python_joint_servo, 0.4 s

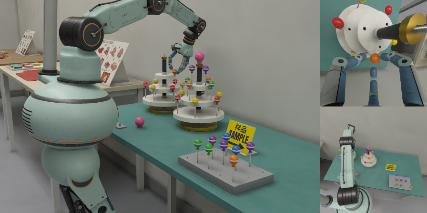R joints -17 62 46 22 75 -61, 598 287 208, -22 34 -92, 35 90 25, 39, tips 0 -28 147, 24 14 147, -24 14 147. Torso joints 313. Base. Camera -503 -1315 499, 51 82 -24, 85 -53 0
arm.servo_j([-0.298, 1.084, 0.795, 0.386, 1.317, -1.066])
arm.gripper.move(0.039)
arm.move_thumb(0.000, -0.028, 0.147)
arm.move_index(0.024, 0.014, 0.147)
arm.move_middle(-0.024, 0.014, 0.147)
torso.move(0.313)
base.move(0.000, 0.000, 0.000)

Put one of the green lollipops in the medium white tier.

arm.servo_j([-0.275, 0.944, 0.896, 0.372, 1.357, -1.061])
arm.gripper.move(0.046)
arm.move_thumb(0.000, -0.031, 0.146)
arm.move_index(0.027, 0.015, 0.147)
arm.move_middle(-0.027, 0.015, 0.147)
